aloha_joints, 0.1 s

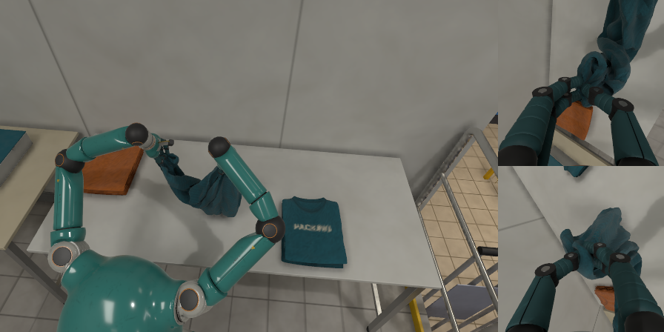R joints 148 70 -75 90 97 -100 -112, 560 -190 398, 49 -1 -87, -84 25 -48, 0, tips 0 -1 145, 12 10 149, -12 18 143. L joints 146 56 -66 91 -85 105 -95, 528 84 400, 49 -1 -87, -83 -30 -47, 0, tips 0 8 145, 12 -5 147, -12 -3 146. Torso joints 374. Base. Camera -233 -464 1332, 65 17 -74, 29 -96 4
[2.555, 0.986, -1.152, 1.583, -1.481, 1.832, -1.657, 0.00, 0.000, 0.008, 0.145, 0.012, -0.005, 0.147, -0.012, -0.003, 0.146, 2.580, 1.222, -1.301, 1.577, 1.691, -1.745, -1.954, 0.00, 0.000, -0.001, 0.145, 0.012, 0.010, 0.149, -0.012, 0.018, 0.143, 0.374, 0.000, 0.000, 0.000]

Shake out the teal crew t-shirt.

[2.571, 1.015, -1.140, 1.608, -1.480, 1.846, -1.660, 0.00, 0.000, -0.020, 0.127, 0.012, 0.019, 0.133, -0.012, 0.019, 0.133, 2.591, 1.240, -1.284, 1.572, 1.695, -1.750, -1.983, 0.00, 0.000, 0.026, 0.125, 0.012, -0.023, 0.132, -0.012, 0.012, 0.141, 0.374, 0.000, 0.000, 0.000]
